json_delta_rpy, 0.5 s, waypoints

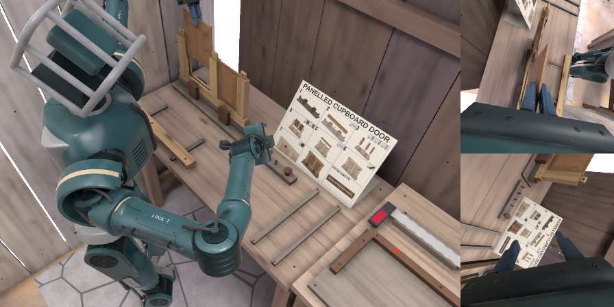R 487 23 346, 43 69 -58, -15 69 71, 73. L 325 615 406, 17 -46 -87, -82 -55 13, 9. Base. Camera 280 -733 1170, 9 65 -75, 99 -12 1

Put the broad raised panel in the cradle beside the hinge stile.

{"right": {"position": {"x": 0.0, "y": -0.2, "z": 0.0}}, "left": {"position": {"x": -0.1, "y": 0.0, "z": -62.5}, "grip": 0.00}, "base": {"forward": 0.1, "left": -0.3, "turn_left": 0.0}}
